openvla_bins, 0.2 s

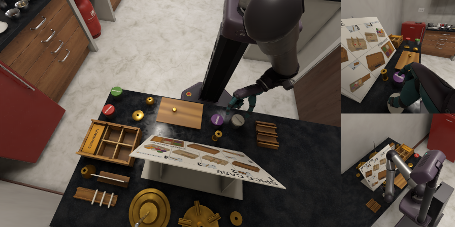R 287 1 656, -13 87 47, -98 -18 5, 44, tips 15 6 124, 15 87 125, 6 43 74, -10 40 66, -21 39 59. Base. Camera 699, 0 -45 -90

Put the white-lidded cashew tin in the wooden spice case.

142 128 133 128 130 127 119 128 128 128 128 128 128 128 128 128 128 128 128 128 128 128 128 128 128
